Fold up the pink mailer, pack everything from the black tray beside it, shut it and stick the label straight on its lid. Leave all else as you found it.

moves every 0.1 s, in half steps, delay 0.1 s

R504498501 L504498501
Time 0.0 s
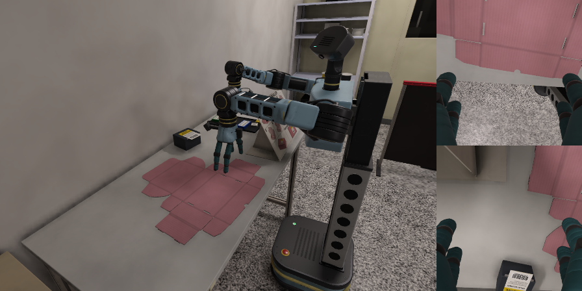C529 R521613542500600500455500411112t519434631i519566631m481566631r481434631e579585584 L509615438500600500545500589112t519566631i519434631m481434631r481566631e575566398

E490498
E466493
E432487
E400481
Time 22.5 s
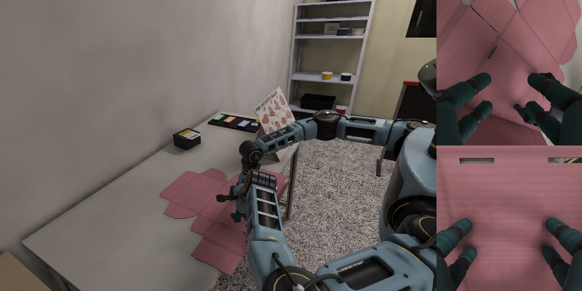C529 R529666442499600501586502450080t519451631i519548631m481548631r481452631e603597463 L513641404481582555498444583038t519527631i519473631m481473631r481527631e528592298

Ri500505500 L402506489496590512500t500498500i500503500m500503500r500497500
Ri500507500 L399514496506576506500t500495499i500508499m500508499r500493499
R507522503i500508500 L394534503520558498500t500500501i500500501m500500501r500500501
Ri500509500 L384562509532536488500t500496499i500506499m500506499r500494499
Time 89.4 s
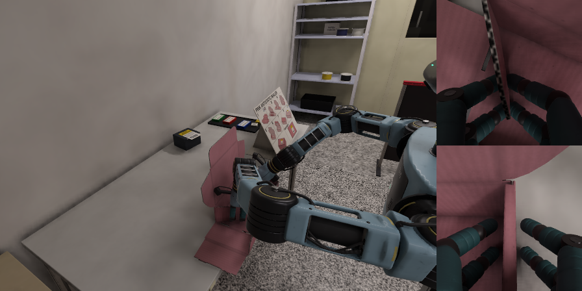C529 R532663464440574529544501590024t519480631i519520631m481520631r481480631e629602483 L514666418488599503509499600000t519502628i519490628m481495629r481505629e527590344

hold
R496524505
Rr500499500
hold
hold
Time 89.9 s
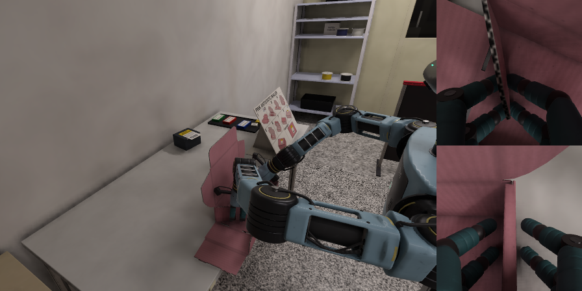C529 R532663464440574529544501590025t519479631i519520631m481520631r481480631e629602483 L514666418488599503509499600000t519502628i519490628m481495629r481505629e527590344

R504500500504504502500t500496500i500504500m500504500r500496500
R512474497499504491500t500494500i500507500m500507500r500494500
R524444490487504471500r500494500
R535418484476502449500t500495500i500506500m500506500r500494500
R542410477465500430500t500496500i500504500m500505500r500495500
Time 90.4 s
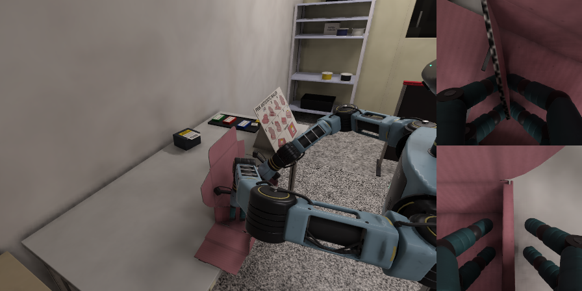C529 R534661464443577529546501589033t519475631i519525631m481524631r481476631e629599484 L514666418488599502509499600000t519502628i519490628m481495629r481505629e527590344

R539414472459504424500i500503500
R522440468461528444500t500498500i500502500e446460469
R502468464469558468500i500502500m500502500r500498500e448478468
R486490466479582485500t500499500e454488470
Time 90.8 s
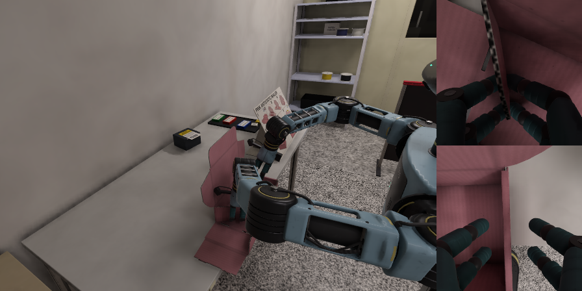C529 R541647461476596513548500588042t519471631i519529631m481529631r481471631e624590481 L514666418488599502509499600000t519502628i519490628m481495629r481505629e527590344

R481498469486592492500t500499500
R481502472490594495500
R481504472490594495500t500499500i500501500r500499500
R482504474488594496500
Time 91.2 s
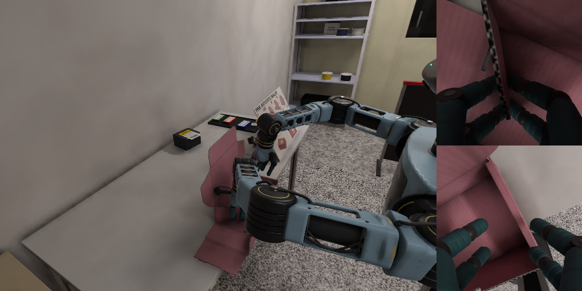C529 R540644454491599508586504552045t519469631i519531631m481531631r481469631e616589476 L514666418488599502509499600000t519502628i519490628m481495629r481505629e527590344

R482504474488594496500t500499500i500501500m500501500
R483504475489594497500
R482506474491592496500t500499500i500502500m500502500r500499500
R483514475491584496500t500499500
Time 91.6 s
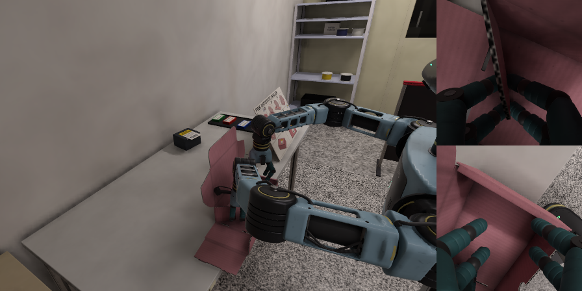C529 R538645450497600504600503499046t519469631i519531631m481531631r481469631e611590472 L514666418488599502509499600000t519502628i519490628m481495629r481505629e527590344

R483530475491570496500t500498500i500503500m500503500r500497500
R484580477495546499500t500498500i500502500
R484624477
R490624483
